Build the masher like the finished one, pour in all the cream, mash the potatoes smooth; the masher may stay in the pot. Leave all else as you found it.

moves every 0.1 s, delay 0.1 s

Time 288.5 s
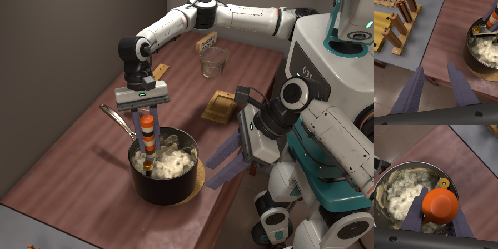C544 R476687421511593464404500472029e510633507 L512662378444583499498500600043e588618315

R500530500
R499524500
hold
hold
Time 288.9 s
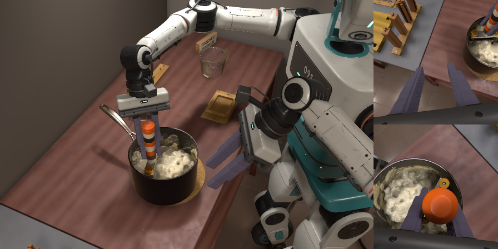C544 R476693421511593464404500472029e510636507 L513661378444583499498501600043e588618315

R499517500
hold
hold
hold
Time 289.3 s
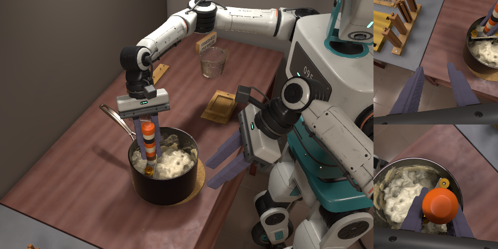C544 R476694421511593464404500472029e510636507 L513661378444583499498500600043e588618315

hold
hold
hold
hold
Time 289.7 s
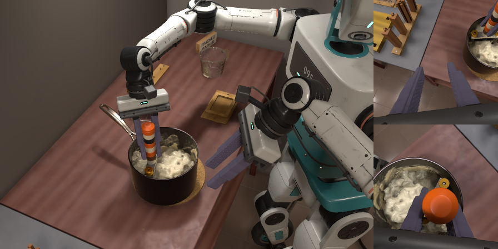C544 R476694421511593464404500472029e510636507 L513661378444583499498500600043e588618315

hold
hold
hold
hold
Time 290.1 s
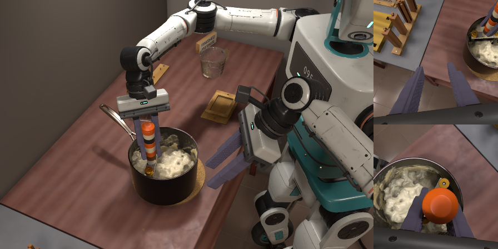C544 R476694421511593464404500472029e510636507 L513661378444583499498501600043e588618315

R499514500500500500500
hold
hold
hold
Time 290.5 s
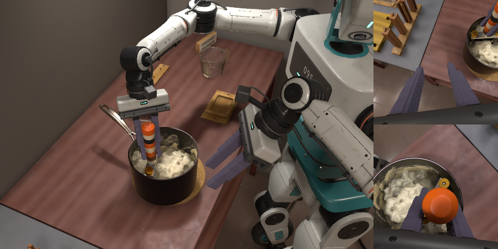C544 R476694421511593464404500472029e510636507 L513661378444583499498501600043e588618315

hold
hold
hold
hold
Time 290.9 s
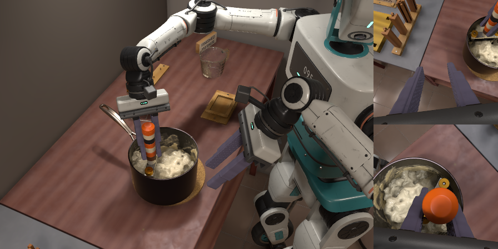C544 R476694421511593464404500472029e510636507 L513661378444583499498501600043e588618315

hold
hold
hold
hold
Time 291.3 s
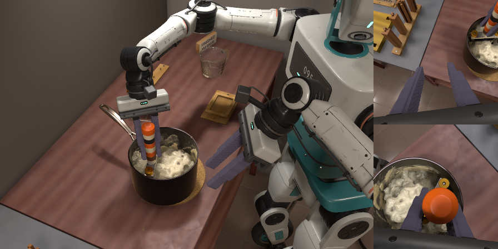C544 R476694421511593464404500472029e510636507 L513661378444583499498501600043e588618315

hold
hold
hold
hold
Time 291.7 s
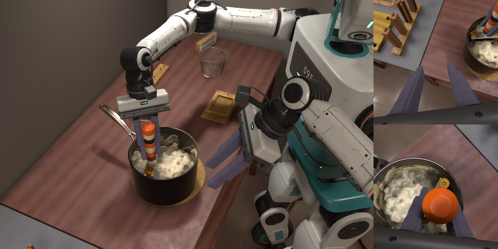C544 R476694421511593464404500472029e510636507 L513661378444583499498501600043e588618315

hold
hold
hold
hold
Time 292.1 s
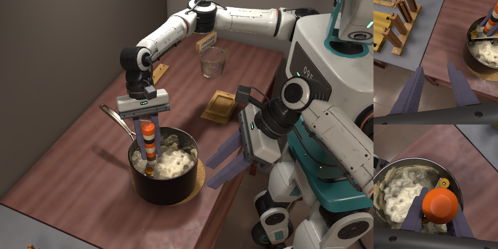C544 R476694421511593464404500472029e510636507 L513661378444583499498501600043e588618315

hold
hold
hold
hold
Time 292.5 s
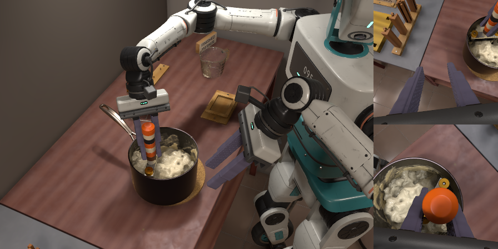C544 R476694421511593464404500472029e510636507 L513661378444583499498501600043e588618315

hold
hold
hold
hold
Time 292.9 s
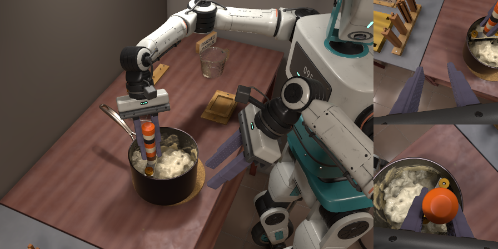C544 R476694421511593464404500472029e510636507 L513661378444583499498501600043e588618315

hold
hold
hold
hold
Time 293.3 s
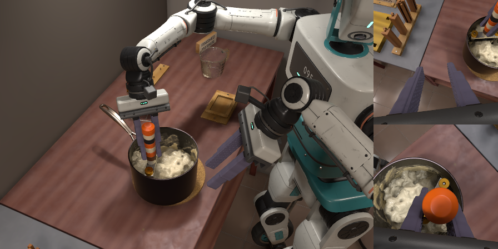C544 R476694421511593464404500472029e510636507 L513661378444583499498501600043e588618315

R498497501
R499481500
R502465499
R506454497499499501500
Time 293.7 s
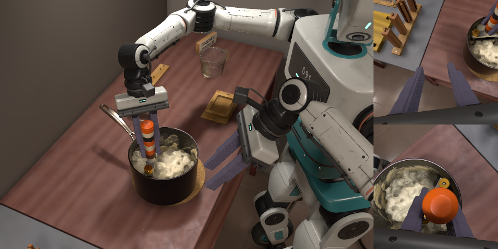C544 R476690421512593465404502472029e510635507 L512662378444583499498500600043e588618315

R511463495
R514483494500498501500
R514503494
R513518494499499500500
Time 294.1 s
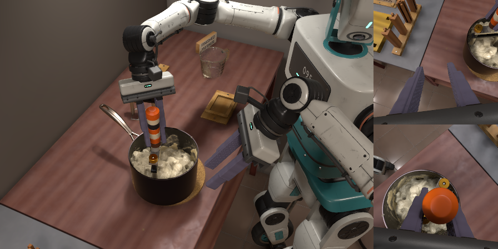C544 R480679418511593465405500470029e511629506 L512662378444583499498500600043e588618315

R508531497
R504538499
R502537501
R501531501
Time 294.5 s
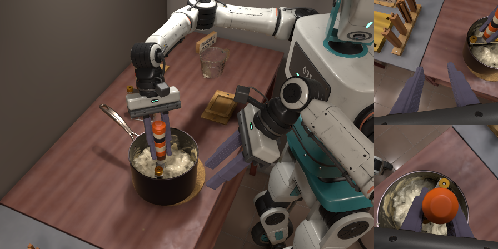C544 R483691417511593464405499470029e510634508 L512661378444583499498501600043e588618315

R501511500
R501488500
R504472500
R507460501500499499500
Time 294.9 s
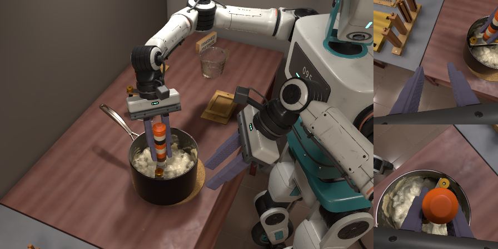C544 R483690417511593465405500470029e510635508 L512662378444583499498500600043e588618315

R513464502
R516479503499499500500e502488508
R516501504499499499500e501498512
R513516503e500506511
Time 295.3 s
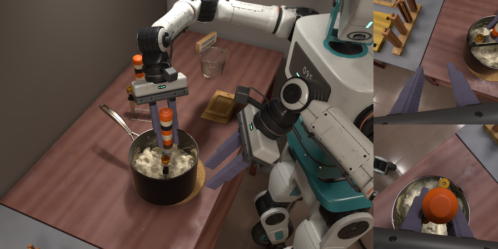C544 R488679418511593465405499468029e511629509 L512661378444583499498500600043e588618315

R509531503500499499500
R504539501
R502539501
R501530501
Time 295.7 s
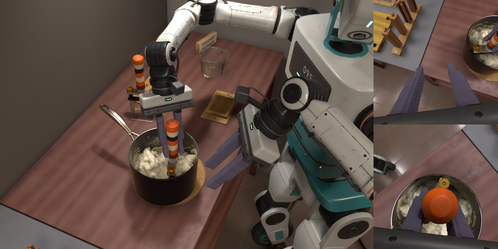C544 R491691419511592463405498468029e510633513 L512661378444583499498500600043e588618315

R502509501
R502489502
R504473503
R507460506
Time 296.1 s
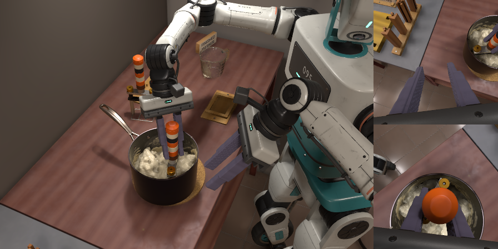C544 R491690419511593464405499467029e510634513 L512662378444583499498500600043e588618315

R512464511501499499500
R514478514
R513499515
R512515513500499498500
